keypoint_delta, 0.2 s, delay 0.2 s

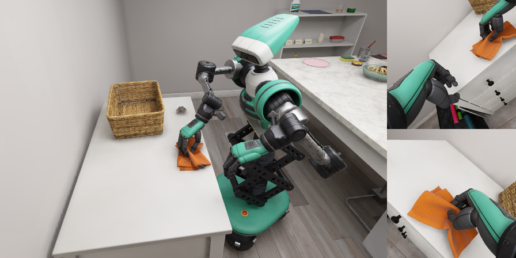R -4 619 743, 4 98 -18, -90 -5 -44, 0, tips 19 51 118, 21 65 125, 3 61 124, -12 60 120, -28 60 109. L 140 533 552, -14 99 0, 99 14 -1, 17, tips 15 -21 124, 22 -50 125, 4 -57 125, -12 -74 122, -28 -75 109. Camera 634, 0 56 83, 100 -1 0

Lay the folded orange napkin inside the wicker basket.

R501483500501499501501500501t501516492i499479492m501491497r500500500l500500500 L499501499506500501497498501t500501500i500500500m500500500r500500500l500500500
